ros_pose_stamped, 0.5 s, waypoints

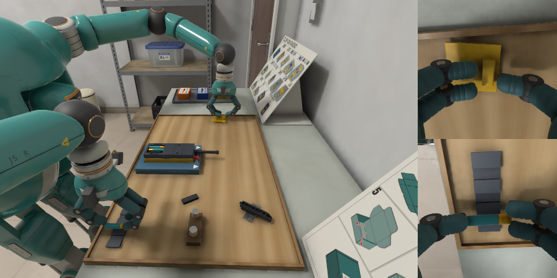R 345 -227 37, 0 0 -100, 100 0 0, 35, tips 0 -27 129, 12 24 130, -12 27 131. L 575 284 28, 0 0 -100, 99 -12 0, 17, tips 0 17 129, 12 -16 131, -12 -17 130. Base. Camera 553 -517 430, -4 84 -54, 100 4 -2
right_pose: {position: {x: 0.3454, y: -0.2266, z: 0.0372}, orientation: {x: -0.705, y: -0.709, z: -0.002, w: 0.000}}
right_gripper: {position: 0.0350}
right_thumb: {thumb_x: 0.0000, thumb_y: -0.0266, thumb_z: 0.1290}
right_index: {index_x: 0.0115, index_y: 0.0239, index_z: 0.1297}
right_middle: {middle_x: -0.0115, middle_y: 0.0271, middle_z: 0.1308}
left_pose: {position: {x: 0.5746, y: 0.2841, z: 0.0284}, orientation: {x: -0.750, y: -0.661, z: 0.002, w: 0.001}}
left_gripper: {position: 0.0167}
left_thumb: {thumb_x: 0.0000, thumb_y: 0.0174, thumb_z: 0.1292}
left_index: {index_x: 0.0115, index_y: -0.0164, index_z: 0.1307}
left_middle: {middle_x: -0.0115, middle_y: -0.0165, middle_z: 0.1302}
base: {forward: 0.0000, left: 0.0000, turn_left: 0.000}

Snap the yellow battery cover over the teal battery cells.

right_pose: {position: {x: 0.3582, y: -0.1057, z: 0.0724}, orientation: {x: -0.705, y: -0.709, z: -0.002, w: 0.000}}
right_gripper: {position: 0.0200}
right_thumb: {thumb_x: 0.0000, thumb_y: -0.0247, thumb_z: 0.1280}
right_index: {index_x: 0.0115, index_y: 0.0238, index_z: 0.1297}
right_middle: {middle_x: -0.0115, middle_y: 0.0232, middle_z: 0.1297}
left_pose: {position: {x: 0.5747, y: 0.2838, z: 0.0152}, orientation: {x: -0.747, y: -0.665, z: 0.001, w: 0.001}}
left_gripper: {position: 0.0166}
left_thumb: {thumb_x: 0.0000, thumb_y: 0.0173, thumb_z: 0.1288}
left_index: {index_x: 0.0115, index_y: -0.0161, index_z: 0.1303}
left_middle: {middle_x: -0.0115, middle_y: -0.0168, middle_z: 0.1303}
